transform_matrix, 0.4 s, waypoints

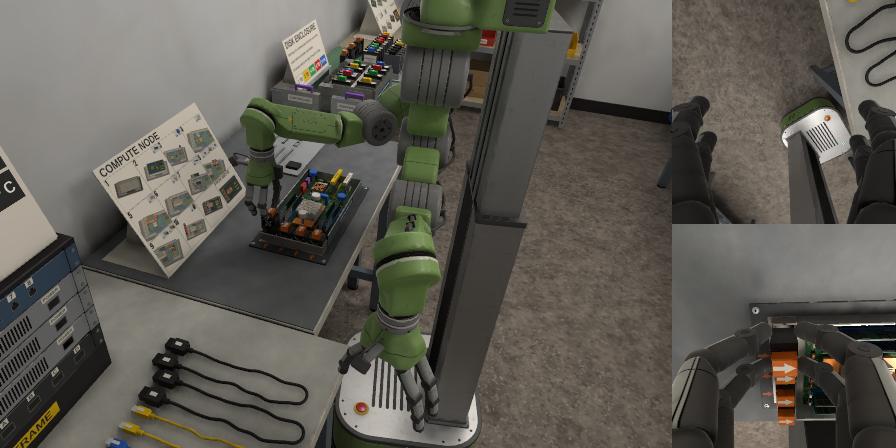R 450 32 96, 1 0 -100, -21 -98 0, 19, tips 18 -18 147, 18 17 147, -18 18 147, -18 -18 147. L 115 607 179, 0 0 -100, 81 -58 0, 126, tips 18 74 147, 18 -74 147, -18 -74 147, -18 74 147. Base. Camera 157 1145 863, 8 -81 -58, -99 -12 4
right matrix: 0.978 -0.208 0.007 0.450 -0.208 -0.978 0.004 0.032 0.006 -0.005 -1.000 0.096; gripper: 0.019; thumb: 0.018 -0.018 0.147; index: 0.018 0.017 0.147; middle: -0.018 0.018 0.147; ring: -0.018 -0.018 0.147
left matrix: 0.582 0.813 0.003 0.115 0.813 -0.582 -0.003 0.607 -0.001 0.004 -1.000 0.179; gripper: 0.126; thumb: 0.018 0.074 0.147; index: 0.018 -0.074 0.147; middle: -0.018 -0.074 0.147; ring: -0.018 0.074 0.147
base: 0.000 0.000 0.000

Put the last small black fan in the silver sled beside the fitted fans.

right matrix: 0.979 -0.202 0.000 0.450 -0.202 -0.979 -0.018 0.032 0.003 0.018 -1.000 0.080; thumb: 0.018 -0.018 0.146; middle: -0.018 0.010 0.144; ring: -0.018 -0.009 0.144
left matrix: 0.582 0.813 0.002 0.115 0.813 -0.582 -0.003 0.607 -0.001 0.004 -1.000 0.179
